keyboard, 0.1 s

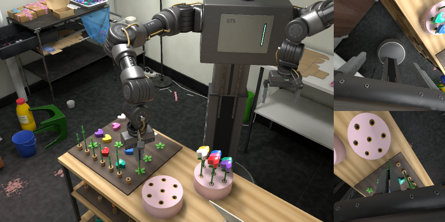R -99 847 848, 0 100 0, -90 0 -43, 6. L 441 722 1036, 0 100 0, -100 0 7, 110. Camera 1043, 0 60 80, 100 0 0

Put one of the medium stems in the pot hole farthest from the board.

R> d21 r3 s14
